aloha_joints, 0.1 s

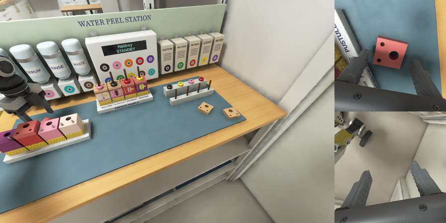R joints 128 90 -92 135 -63 115 1, 240 -331 254, 0 0 -100, 76 -65 0, 64. L joints 94 57 -111 63 100 -76 -95, 510 455 51, 0 0 -100, 98 -17 0, 68. Torso joints 419. Base. Head -3 45. Camera 121 -5 445, 71 -4 -71, -6 -100 0
[1.639, 0.987, -1.931, 1.106, 1.741, -1.319, -1.655, 0.62, 2.238, 1.578, -1.603, 2.365, -1.094, 2.003, 0.026, 0.58, 0.419, 0.000, 0.000, 0.000, -0.058, 0.784]

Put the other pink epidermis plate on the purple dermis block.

[1.627, 0.985, -1.930, 1.102, 1.741, -1.309, -1.661, 0.62, 2.238, 1.577, -1.603, 2.365, -1.094, 2.003, 0.027, 0.58, 0.419, 0.000, 0.000, 0.000, -0.059, 0.784]
